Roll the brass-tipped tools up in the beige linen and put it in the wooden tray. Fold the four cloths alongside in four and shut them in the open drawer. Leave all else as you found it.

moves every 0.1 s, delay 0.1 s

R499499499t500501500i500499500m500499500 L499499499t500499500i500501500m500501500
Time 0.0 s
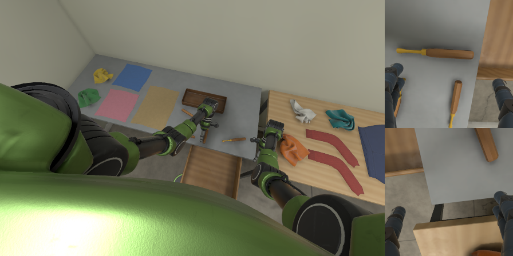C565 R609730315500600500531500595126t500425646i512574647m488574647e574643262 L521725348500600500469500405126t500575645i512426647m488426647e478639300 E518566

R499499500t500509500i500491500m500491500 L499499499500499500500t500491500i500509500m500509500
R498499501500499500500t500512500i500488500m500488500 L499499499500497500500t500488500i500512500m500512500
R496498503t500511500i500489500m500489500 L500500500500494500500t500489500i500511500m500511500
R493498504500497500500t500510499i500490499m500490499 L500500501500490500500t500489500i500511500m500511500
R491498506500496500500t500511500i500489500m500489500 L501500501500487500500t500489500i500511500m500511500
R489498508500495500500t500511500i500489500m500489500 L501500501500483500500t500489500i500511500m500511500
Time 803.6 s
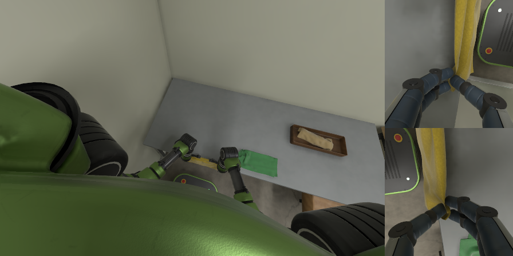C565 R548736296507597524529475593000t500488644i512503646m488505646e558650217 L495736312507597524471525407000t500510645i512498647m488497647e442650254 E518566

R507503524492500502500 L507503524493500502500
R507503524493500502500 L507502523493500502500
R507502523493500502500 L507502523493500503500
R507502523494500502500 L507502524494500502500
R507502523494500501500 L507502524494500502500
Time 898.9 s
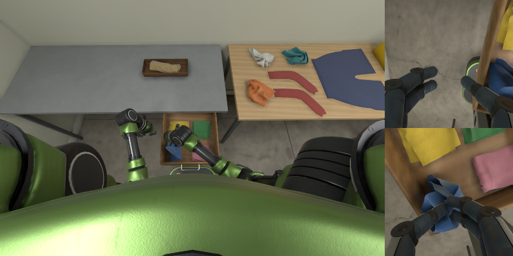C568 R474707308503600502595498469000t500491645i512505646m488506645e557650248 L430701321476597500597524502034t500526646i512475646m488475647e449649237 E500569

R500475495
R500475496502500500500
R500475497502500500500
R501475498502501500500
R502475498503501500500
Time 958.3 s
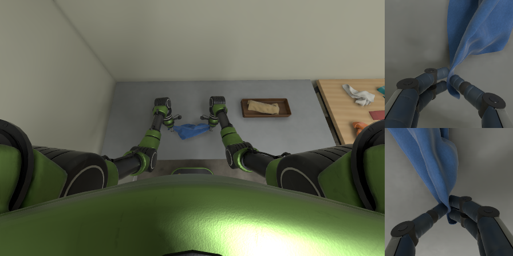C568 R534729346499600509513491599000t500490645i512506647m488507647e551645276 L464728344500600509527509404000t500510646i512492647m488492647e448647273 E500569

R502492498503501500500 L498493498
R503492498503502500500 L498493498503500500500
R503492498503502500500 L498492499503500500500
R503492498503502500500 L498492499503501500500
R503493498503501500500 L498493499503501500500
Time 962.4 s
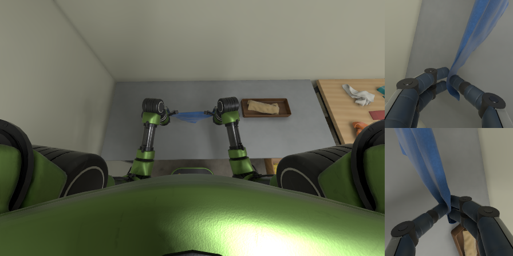C568 R536689350499581559520443580000t500490645i512506647m488507647e556650248 L462689349500581559527556422000t500510646i512492648m488492648e445650246 E500569

hold
L500499499
hold
R500499499
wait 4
R500498498500501501500 L500498498500499500500
R500496497500503502500 L500496497500498499500
R499493495500505503500 L501493496500495497500
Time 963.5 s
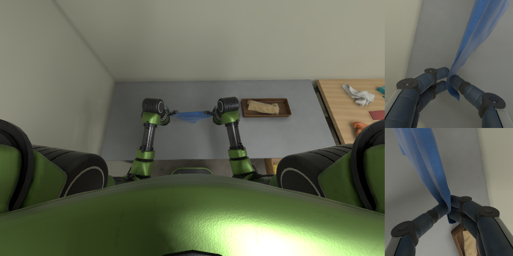C568 R536689350499581559521443579000t500490645i512506647m488507647e556650247 L462689349500581559527556422000t500510646i512492648m488492648e445650246 E500569

R499491494500508505500 L501491494500493495500
R498489492500510507500 L502488492501491494500
R497487490501511508500 L503487491501490493500
R496486489500512509500 L504486490501490493500
R495485489500512509500 L506486489500489492500
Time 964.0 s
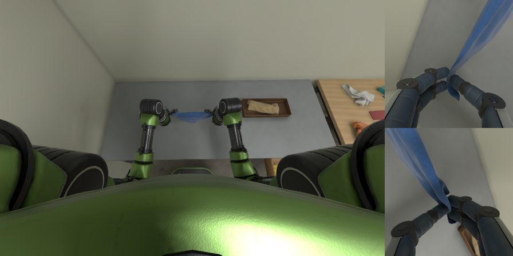C568 R535684347500581559537446575000t500490645i512506647m488507647e556650244 L463684346499581559541554427000t500510646i512492647m488492647e444650243 E500569

R494486488500513509500 L507486488500489492500
R493487487500513509500 L508487488500489492500
R491487487500513509500 L509487487500489492500
R490488487499512509500 L511488487500489492500
R487489486499512509500 L513489486499488492500
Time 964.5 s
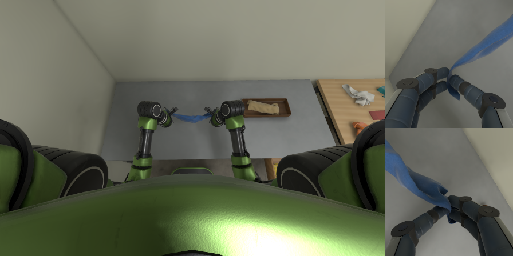C568 R532679342500581559556451567000t500490645i512506647m488507647e557650240 L466679342499581559557549434000t500510646i512492647m488492647e444649239 E500569

R484489486499511509500 L516490486499489492500
R482490486499511508500 L518490487498489492500
R481491487499510507500 L520491487499490492500
R482493488498508506500 L518493488499492493500
R484494489499507505500 L516494489499493494500
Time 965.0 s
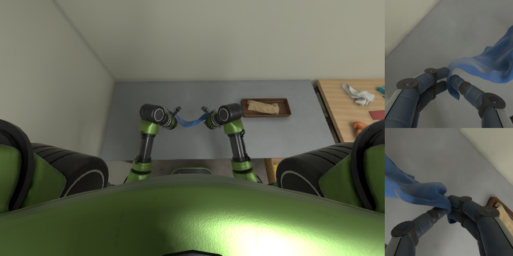C568 R526675337500582557571459558000t500490645i512506647m488507647e559649236 L473675337499582557572540443000t500510646i512492647m488492647e442649236 E500569

R488496491499505504500 L513495492499495496500
R492497494499504503500 L509496495
R495498496 L505498497500498499500
L502499498500499499500
hold
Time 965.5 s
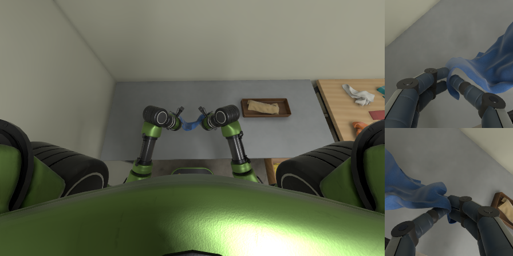C568 R521674335500583556576464554000t500490645i512506647m488507647e560649235 L477674334499583556577537448000t500510646i512492647m488492647e440649234 E500569

hold
hold
hold
hold
hold
hold
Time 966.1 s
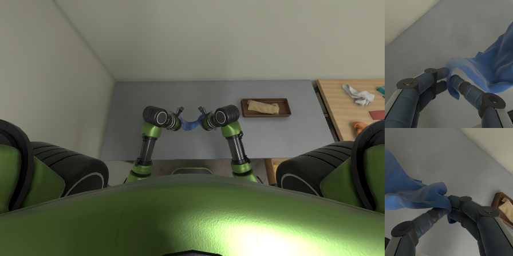C568 R521674335500583556576464554000t500490645i512506647m488507647e560649235 L478674334499583556577536448000t500510646i512492647m488492647e440649234 E500569

hold
hold
hold
hold
hold
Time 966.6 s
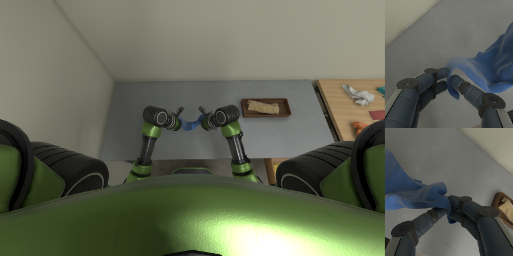C568 R521674335500583556576464554000t500490645i512506647m488507647e560649235 L478674334499583556577536448000t500510646i512492647m488492647e440649234 E500569

hold
R500501500 L500501500
R500503501 L500503501
R500506503 L500506503
R500509505 L500509505
R500513507 L500513507
R500515509 L500515509
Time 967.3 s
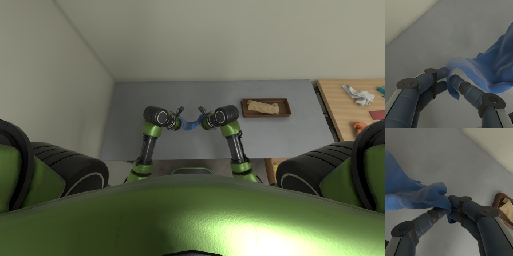C568 R521677336500583556576464554000t500490645i512506647m488507647e560649236 L478677336499583556577536448000t500510646i512492647m488492647e441649235 E500569

R500516510501500500500 L500516510
R500516510 L500516510
R501516510 L499516509
R500516509 L500516509
R500516509 L500517509
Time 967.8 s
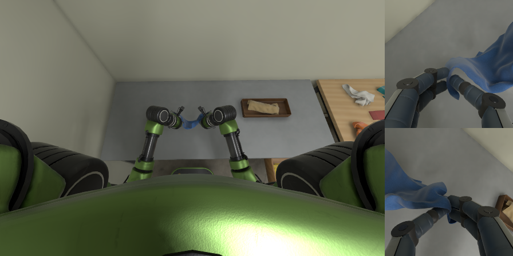C568 R521683341500583556576464554000t500490645i512506647m488507647e559649238 L477683340499583556577536448000t500510646i512492647m488492647e442649237 E500569

R500517509 L500517509
R500517510 L500516509
R500516510 L499516509
R500515509 L499515508
R500513507 L500513507
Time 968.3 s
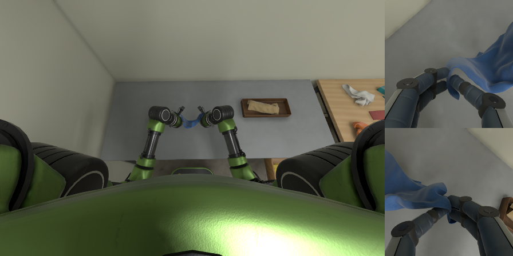C568 R521690345500583556576464553000t500490645i512506647m488507647e558650240 L477690345499583556577536448000t500510646i512492647m488492647e442649240 E500569

R500510505 L500509505
R500506503 L500506503
R500503501 L500503501
hold
hold
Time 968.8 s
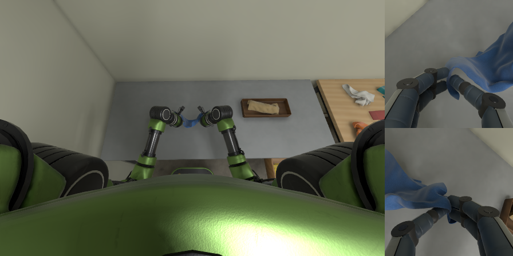C568 R521694347500583556576464554000t500490645i512506647m488507647e557650242 L477694347499583556577536448000t500510646i512492647m488492647e443650241 E500569

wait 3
R500501499500499500500 L500501499
R500502499 L500503499
R501506498499500500500 L500506498499501500500
R501509497498500500500 L500509497
R501512496 L499512497498500500500
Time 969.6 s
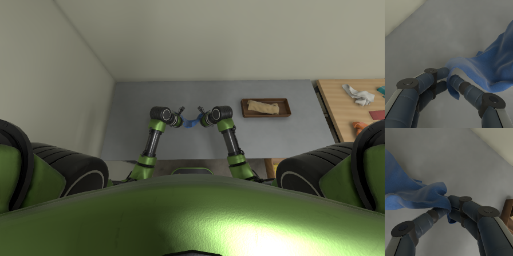C568 R521695347500583556576464554000t500490645i512506647m488507647e557650242 L477695346499583555577536447000t500510646i512492647m488492647e443650241 E500569

R501514496498500500500 L499514496498500500500
R501516496498500500500 L499516496497500500500
R501516496497500500500 L499516496497500500500
R501516496497500500500 L499516496497500500500
R501516496497500501500 L499516496
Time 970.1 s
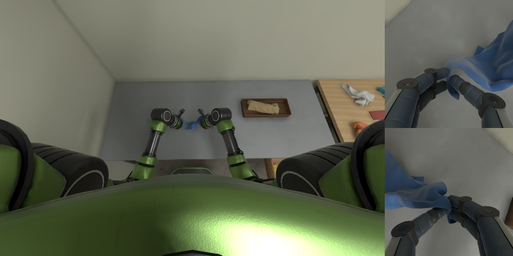C568 R522702346500585553576466555000t500490645i512506647m488507647e557650242 L477702345499585552577534446000t500510646i512492647m488492647e443650242 E500569

R502516496 L499516496498500500500
R502516496498500500500 L499516496498500500500
R501516495497500500500 L499516496497500500500
R501516496 L499516496
R501515496497500500500 L499515496498500500500
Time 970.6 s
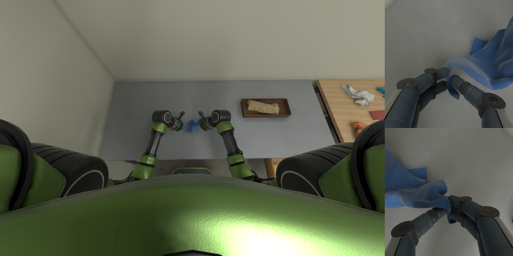C568 R522709344499587549576469557000t500490645i512506647m488507647e557650243 L477710344499587549577532444000t500510646i512492647m488492647e443650242 E500569

R501513497 L499513497498500500500
R500510497 L499510497
R500507498499499500500 L500506498
hold
L500501499
